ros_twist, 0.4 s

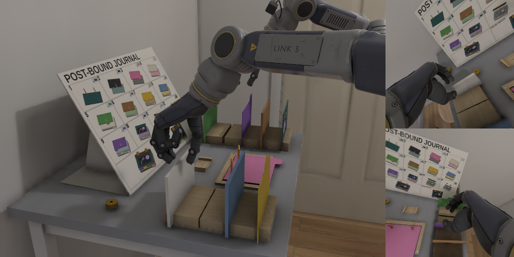R 630 -160 191, 9 32 -94, 96 -29 -1, 26, tips 15 26 124, 23 68 125, 6 67 125, -10 40 66, -21 39 59. L 681 204 119, 0 0 -100, -100 -1 0, 25, tips 15 -27 124, 24 -67 126, 6 -67 125, -10 -40 66, -21 -39 59. Base. Camera 445 814 414, 30 -89 -34, -95 -31 -3

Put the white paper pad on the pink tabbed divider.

right_twist: {linear: {x: 0.000, y: 0.000, z: 0.000}, angular: {x: 0.00, y: 0.00, z: 0.00}}
right_gripper: {position: 0.026}
right_thumb: {thumb_x: 0.000, thumb_y: 0.000, thumb_z: 0.000}
right_index: {index_x: 0.000, index_y: 0.000, index_z: 0.000}
right_middle: {middle_x: 0.000, middle_y: 0.000, middle_z: 0.000}
right_ring: {ring_x: 0.000, ring_y: 0.000, ring_z: 0.000}
right_little: {little_x: 0.000, little_y: 0.000, little_z: 0.000}
left_twist: {linear: {x: -0.002, y: 0.000, z: -0.044}, angular: {x: 0.00, y: 0.00, z: 0.00}}
left_gripper: {position: 0.016}
left_thumb: {thumb_x: 0.000, thumb_y: -0.014, thumb_z: 0.000}
left_index: {index_x: 0.000, index_y: 0.013, index_z: 0.000}
left_middle: {middle_x: 0.000, middle_y: 0.010, middle_z: 0.000}
left_ring: {ring_x: 0.000, ring_y: 0.000, ring_z: 0.000}
left_little: {little_x: 0.000, little_y: 0.000, little_z: 0.000}
cmd_vel: {linear: {x: 0.000, y: 0.000}, angular: {z: 0.000}}
